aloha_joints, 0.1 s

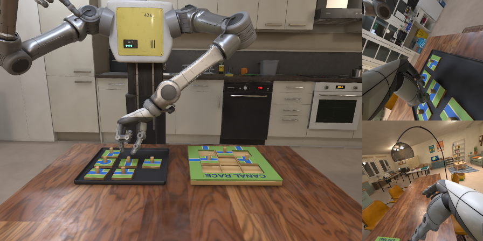R joints 40 44 3 120 -119 80 -112, 594 -150 493, 22 75 -62, 98 -18 13, 104, tips 9 -10 133, 25 112 135, 7 113 135, -11 113 131. L joints 72 40 -108 100 63 -8 -25, 585 2 56, 34 -16 -93, 30 95 -6, 11, tips 15 -31 135, 17 -70 136, 7 -47 80, -11 -43 71. Torso joints 794. Camera 1333 140 351, -97 5 -25, 5 100 1
[1.253, 0.691, -1.878, 1.751, 1.098, -0.134, -0.429, 0.10, 0.015, -0.031, 0.135, 0.017, -0.070, 0.136, 0.007, -0.047, 0.080, -0.011, -0.043, 0.071, 0.690, 0.773, 0.051, 2.089, -2.083, 1.404, -1.949, 1.00, 0.009, -0.010, 0.133, 0.025, 0.112, 0.135, 0.007, 0.113, 0.135, -0.011, 0.113, 0.131, 0.794]

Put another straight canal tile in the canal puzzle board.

[1.245, 0.685, -1.880, 1.740, 1.096, -0.129, -0.433, 0.11, 0.015, -0.031, 0.135, 0.017, -0.069, 0.135, 0.007, -0.047, 0.080, -0.011, -0.044, 0.071, 0.691, 0.772, 0.051, 2.088, -2.083, 1.404, -1.949, 1.00, 0.009, -0.010, 0.133, 0.025, 0.112, 0.135, 0.007, 0.113, 0.135, -0.011, 0.113, 0.131, 0.794]
